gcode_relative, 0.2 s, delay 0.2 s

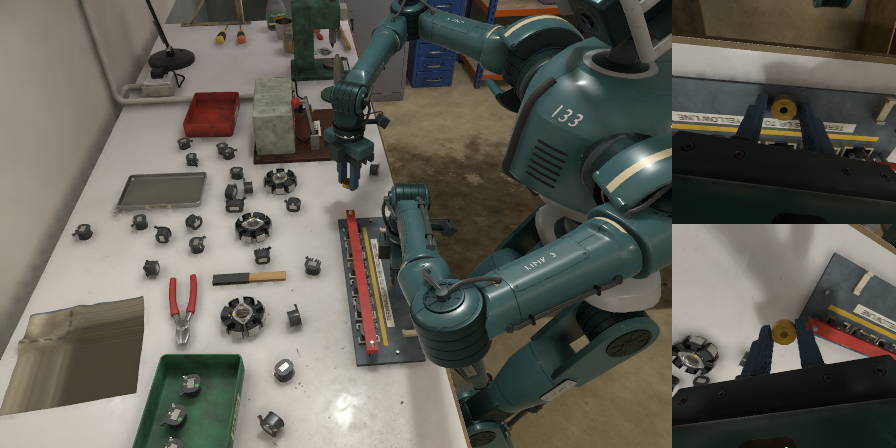R 405 -231 894, 0 0 -100, -60 80 0, 27. L 330 18 824, 1 1 -100, 14 99 1, 39. Base. Camera 504 659 1568, -6 -74 -67, -100 8 -1

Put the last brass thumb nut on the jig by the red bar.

T1 G91 G1 X0.0 Y0.0 Z0.0 A0.0 B0.0 C0.0 S0.0
T2 G91 G1 X0.0 Y0.0 Z0.0 A0.0 B0.0 C0.0 S0.0
